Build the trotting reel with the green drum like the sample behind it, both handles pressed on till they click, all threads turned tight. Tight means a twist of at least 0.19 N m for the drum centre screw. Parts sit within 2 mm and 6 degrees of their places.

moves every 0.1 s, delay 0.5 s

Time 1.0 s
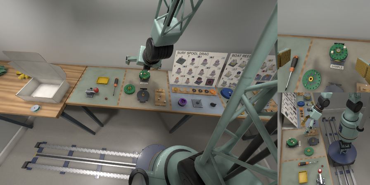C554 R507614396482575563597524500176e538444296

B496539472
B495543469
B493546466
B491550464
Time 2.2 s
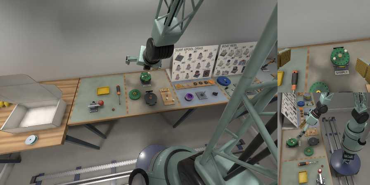C554 R507615396481575563597524500176e538444296

B468565451
B465564451
B462564451
B460562451
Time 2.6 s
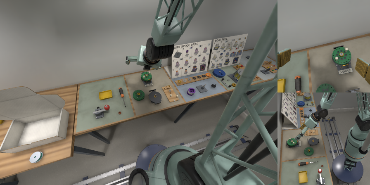C554 R507614396481575563597524500176e538444296

B459560451
B457557452
B455554453
B455552454
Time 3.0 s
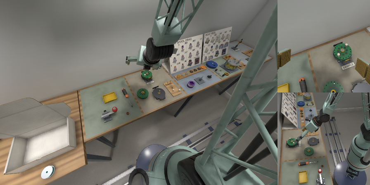C554 R507614396481575563597524500176e538444296

B455548456
B455544457
B456541458
B457537460
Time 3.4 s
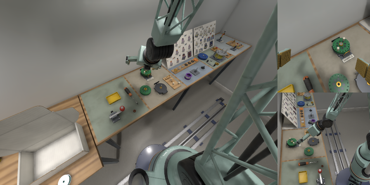C554 R507615396481575563597524500176e538444295

B459533462
B461530465
B463526467
B466523469
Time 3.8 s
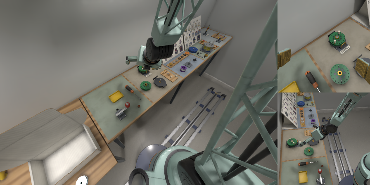C554 R507614396481575563597524500176e538444296

B469521472
B471517475
B474514478
B479513481
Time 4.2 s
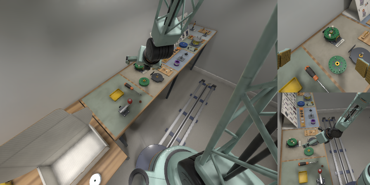C554 R507614396481575563597524500176e538444295

B482510485
B485507488
B489506490
B493503494
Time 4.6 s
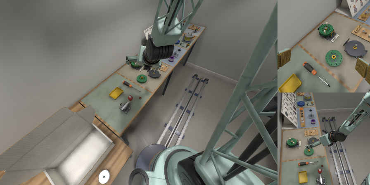C554 R507614396481575563597524500176e538444296

hold
hold
hold
hold
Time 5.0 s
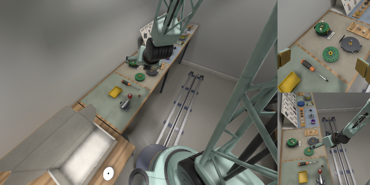C554 R507614396482575563597524500176e538444296

hold
hold
hold
hold
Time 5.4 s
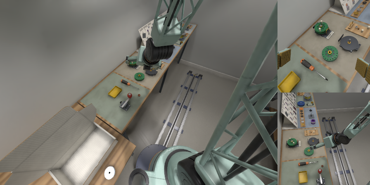C554 R507614396482575563597524500176e538444295

hold
hold
R500501500500501501500
R501501501499502501500
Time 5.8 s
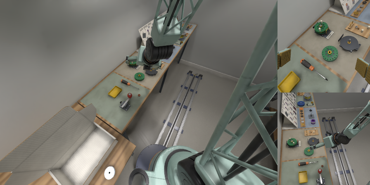C554 R507614396482575563597524500176e538444296

R502502501498503501500
R503503501498504502500
R503503502498505503500
R504504502498506504500
R505505502497508504500
R505506503496509505500
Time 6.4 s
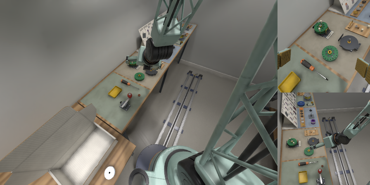C554 R507615396482576563597525498176e538444296

R505506503496510506500
R506506503496511506500
R506507503495511506500
R507509503495513507500
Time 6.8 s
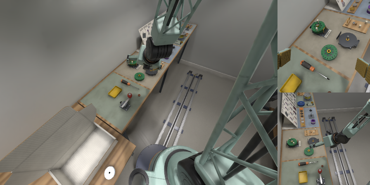C554 R508616397483577562595529490176e538444297

R508509503495514507500
R507509503495515508500
R507509503494516508500
R507510503494517508500
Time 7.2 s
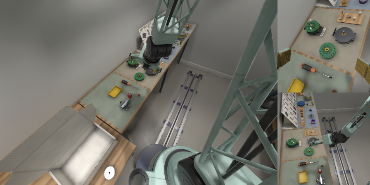C554 R511619398486579559589536474176e538445300

R507511503494518509500
R507512502493519510500
R507511503493519510500
R507510503494520510500
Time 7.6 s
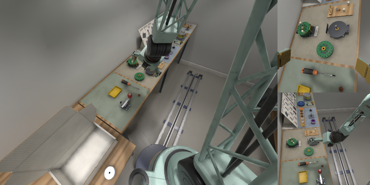C554 R514623400488582556577543453176e538447304

R507512502493521510500
R505512502493522510500
R505512502493523510500
R505512501493524511500
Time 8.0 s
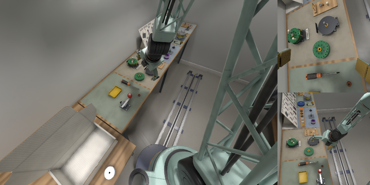C554 R517628401491586550554547430176e538449308

R504512502493524511500
R503512502492524511500
R502511501492524511500
R502511502492525511500
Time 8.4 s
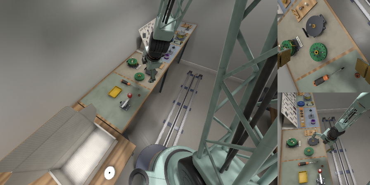C554 R519632402492590543520544412176e538451313

R501511502492526510500
R499509503492526510500
R498509502492526510500
R498509503492527510500
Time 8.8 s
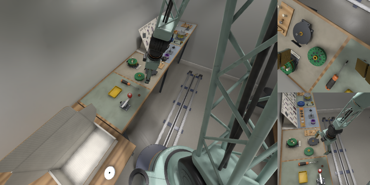C554 R521638403492593536478533408176e539454319

R497508504491527510500
R497508503491526511500
R496508504491526510500
R495507504491526510500
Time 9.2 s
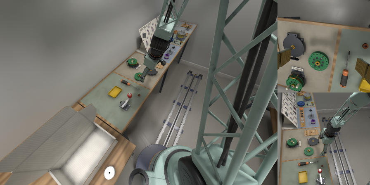C554 R521642404489595528439516422176e541458325

R494506505491526510500
R495506506491525510500
R493504507491525509500
R493504507490525509500
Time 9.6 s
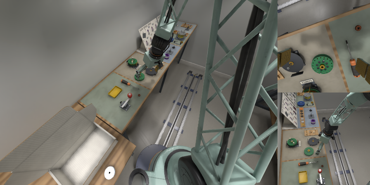C554 R520647405484597520412495453176e542462331

R493504506490524509500
R494503507491523509500
R493502507491523509500
R493502509490522509500
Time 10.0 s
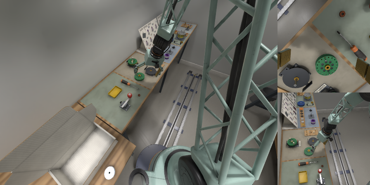C554 R518650407477596514403478494176e544465337

R493502509490521508500
R494501508491520508500
R493500508491519508500
R494500509491519508500
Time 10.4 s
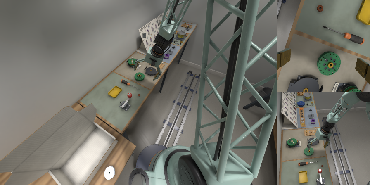C554 R515651410470595510412468535176e546469342

R494499509491518508500
R494499509491517507500
R495500509491516507500
R495499509492515507500
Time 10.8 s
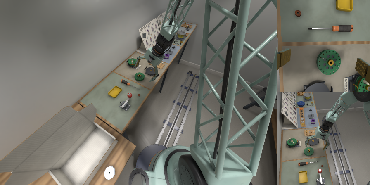C554 R512652414461592507433467567176e549473347

R496498509493514506500
R495498508493513506500
R495499508493512506500
R497498507493511505500
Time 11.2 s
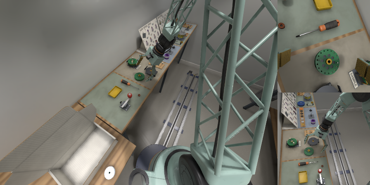C554 R509652418454588506459473587176e551476351

R497498507494510505500
R497498506495509504500
R498499506495508504500
R498498505496507504500
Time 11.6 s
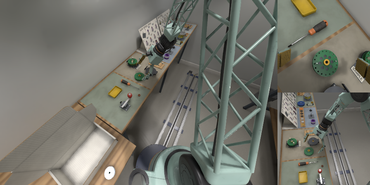C554 R507651421447585506481482597176e553479354

R499499505496506503500
R498499504497505502500
R498500503498504502500
R499499502499503502500
